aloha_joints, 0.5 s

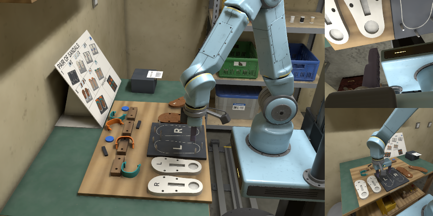R joints 0 13 36 130 -24 46 32, 358 181 132, 0 0 -100, -1 -100 0, 72. Torso joints 509. Camera 412 987 718, 5 -86 -52, -100 -6 2
[0.004, 0.228, 0.626, 2.268, -0.422, 0.811, 0.566, 1.00, 0.509]

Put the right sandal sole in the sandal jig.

[-0.323, 0.464, 0.583, 2.099, -0.608, 0.794, 0.974, 1.00, 0.509]
